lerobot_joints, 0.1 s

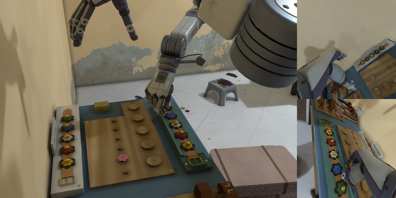R joints 51 63 -78 118 61 -41 4, 447 -180 24, 1 0 -100, 60 80 1, 2, tips 18 34 106, 18 57 108, 7 44 64, -10 42 58, -22 41 52. L joints 94 19 -69 89 59 -97 63, 611 27 355, 0 0 -100, -100 0 0, 96, tips 15 12 123, 21 -106 124, 4 -106 125, -13 -107 122, -28 -104 102. Torso joints 706. Base. Camera 608 659 546, -12 -87 -48, -99 14 -1
{"right_j1.pos": 50.9, "right_j2.pos": 63.2, "right_j3.pos": -77.9, "right_j4.pos": 118.0, "right_j5.pos": 61.0, "right_j6.pos": -40.5, "right_j7.pos": 3.7, "right_grip.pos": 2, "right_thumb_x.pos": 17.5, "right_thumb_y.pos": 34.0, "right_thumb_z.pos": 106.0, "right_index_x.pos": 18.4, "right_index_y.pos": 57.4, "right_index_z.pos": 107.7, "right_middle_x.pos": 6.8, "right_middle_y.pos": 44.4, "right_middle_z.pos": 64.1, "right_ring_x.pos": -9.6, "right_ring_y.pos": 41.5, "right_ring_z.pos": 57.8, "right_little_x.pos": -21.8, "right_little_y.pos": 41.4, "right_little_z.pos": 52.2, "left_j1.pos": 94.0, "left_j2.pos": 19.0, "left_j3.pos": -69.1, "left_j4.pos": 89.4, "left_j5.pos": 58.7, "left_j6.pos": -97.4, "left_j7.pos": 62.6, "left_grip.pos": 100, "left_thumb_x.pos": 15.1, "left_thumb_y.pos": 12.0, "left_thumb_z.pos": 123.1, "left_index_x.pos": 21.1, "left_index_y.pos": -105.7, "left_index_z.pos": 124.2, "left_middle_x.pos": 4.0, "left_middle_y.pos": -106.2, "left_middle_z.pos": 125.3, "left_ring_x.pos": -12.5, "left_ring_y.pos": -106.9, "left_ring_z.pos": 121.6, "left_little_x.pos": -28.1, "left_little_y.pos": -104.4, "left_little_z.pos": 102.2, "t1.pos": 705.7, "forward.pos": 0.0, "left.pos": 0.0, "turn_left.pos": 0.0}

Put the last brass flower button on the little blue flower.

{"right_j1.pos": 50.1, "right_j2.pos": 64.3, "right_j3.pos": -78.3, "right_j4.pos": 119.7, "right_j5.pos": 61.2, "right_j6.pos": -40.2, "right_j7.pos": 3.2, "right_grip.pos": 0, "right_thumb_x.pos": 17.7, "right_thumb_y.pos": 36.6, "right_thumb_z.pos": 104.8, "right_index_x.pos": 18.9, "right_index_y.pos": 53.6, "right_index_z.pos": 105.7, "right_middle_x.pos": 6.8, "right_middle_y.pos": 44.5, "right_middle_z.pos": 64.2, "right_ring_x.pos": -9.7, "right_ring_y.pos": 41.0, "right_ring_z.pos": 58.5, "right_little_x.pos": -21.5, "right_little_y.pos": 41.5, "right_little_z.pos": 52.1, "left_j1.pos": 94.0, "left_j2.pos": 18.9, "left_j3.pos": -69.1, "left_j4.pos": 89.4, "left_j5.pos": 58.6, "left_j6.pos": -97.4, "left_j7.pos": 62.6, "left_grip.pos": 100, "left_thumb_x.pos": 15.1, "left_thumb_y.pos": 12.0, "left_thumb_z.pos": 123.1, "left_index_x.pos": 21.1, "left_index_y.pos": -105.7, "left_index_z.pos": 124.2, "left_middle_x.pos": 4.0, "left_middle_y.pos": -106.2, "left_middle_z.pos": 125.3, "left_ring_x.pos": -12.5, "left_ring_y.pos": -106.9, "left_ring_z.pos": 121.6, "left_little_x.pos": -28.1, "left_little_y.pos": -104.4, "left_little_z.pos": 102.2, "t1.pos": 705.7, "forward.pos": 0.1, "left.pos": 0.0, "turn_left.pos": 0.0}
